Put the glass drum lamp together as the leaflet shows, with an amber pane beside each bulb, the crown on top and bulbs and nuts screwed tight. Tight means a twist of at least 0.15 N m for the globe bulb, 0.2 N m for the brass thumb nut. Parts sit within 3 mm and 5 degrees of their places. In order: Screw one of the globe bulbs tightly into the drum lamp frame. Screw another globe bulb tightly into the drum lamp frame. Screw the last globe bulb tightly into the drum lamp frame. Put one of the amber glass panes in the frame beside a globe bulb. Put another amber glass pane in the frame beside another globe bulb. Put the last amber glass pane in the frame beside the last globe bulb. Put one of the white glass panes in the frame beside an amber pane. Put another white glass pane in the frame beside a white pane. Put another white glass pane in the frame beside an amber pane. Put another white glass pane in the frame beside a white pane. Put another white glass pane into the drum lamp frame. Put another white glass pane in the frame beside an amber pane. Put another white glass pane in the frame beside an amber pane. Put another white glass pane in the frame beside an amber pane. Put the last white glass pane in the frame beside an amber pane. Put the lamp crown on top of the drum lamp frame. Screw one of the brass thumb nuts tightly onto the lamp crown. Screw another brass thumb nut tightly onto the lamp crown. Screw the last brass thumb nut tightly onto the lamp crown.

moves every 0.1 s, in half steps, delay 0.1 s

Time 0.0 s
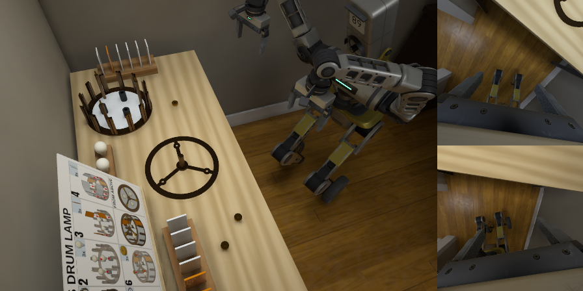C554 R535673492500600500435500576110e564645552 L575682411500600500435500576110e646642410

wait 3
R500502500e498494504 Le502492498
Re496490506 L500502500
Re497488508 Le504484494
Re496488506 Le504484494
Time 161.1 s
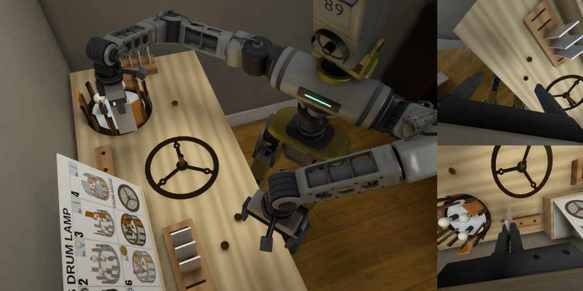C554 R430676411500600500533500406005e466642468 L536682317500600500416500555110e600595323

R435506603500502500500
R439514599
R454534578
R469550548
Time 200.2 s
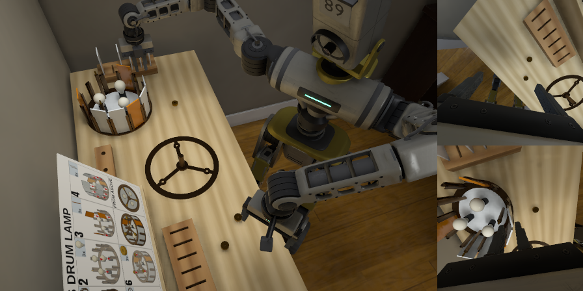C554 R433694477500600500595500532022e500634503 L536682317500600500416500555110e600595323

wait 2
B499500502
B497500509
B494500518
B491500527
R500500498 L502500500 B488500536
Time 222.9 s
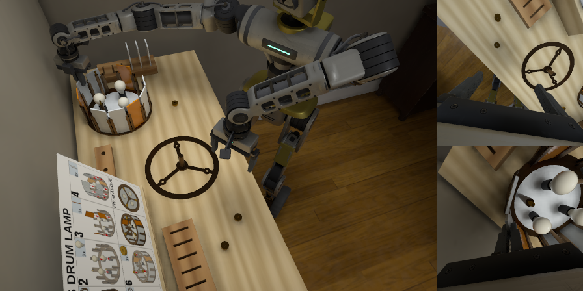C554 R373711473500600500598500481005e440654500 L516682370500600500416500554110e580595376

R500508500
hold
hold
R500502500500500500510
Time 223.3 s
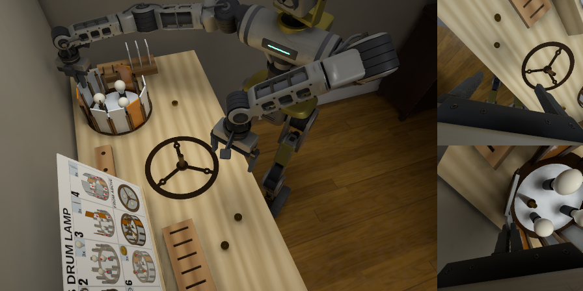C554 R373713473500600500598500480005e440655500 L516682370500600500416500554110e580595376

hold
R500500500
R500494500
R500478500
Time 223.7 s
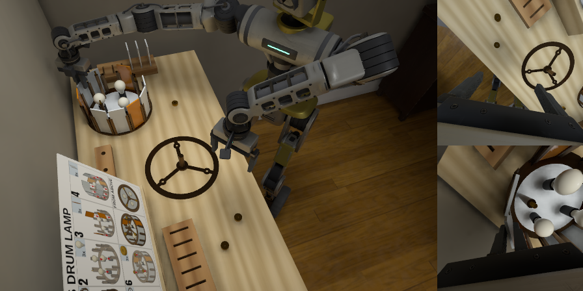C554 R373713473500600500598500481015e440655500 L516682370500600500416500554110e580595376

R500458502
R502436506500498500500
R511424515500496500507
R531432542500490500500
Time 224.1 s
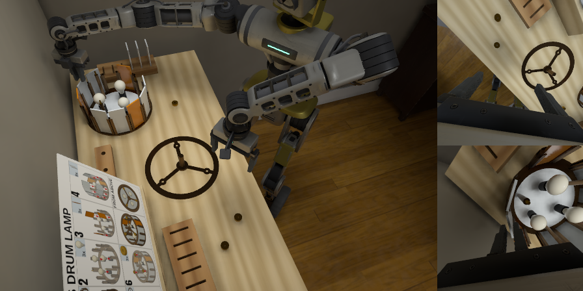C554 R373703473499600500598501482016e440652501 L516682370500600500416500554110e580595376

R551448570500482500500
R565468589500478500500
R573484597500476498500
R576494601500474496500
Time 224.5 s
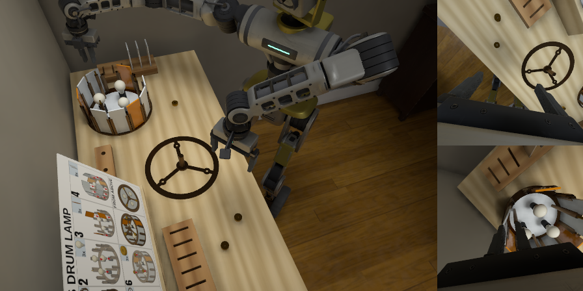C554 R385693489498600500600502495022e446644522 L516682370500600500416500554110e580595376

R576498601500474498500
R576504601500474498500e582438576
R576508601500474498500e583454566
R573516599500474498500e582466556
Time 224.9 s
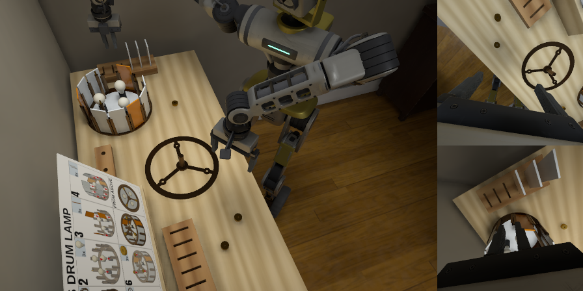C554 R401693511499600501599501514022e462628542 L516682370500600500416500554110e580595376

R569522593500476498500
R558528578500480498500
R545530561500486498500
R527530536500492498500
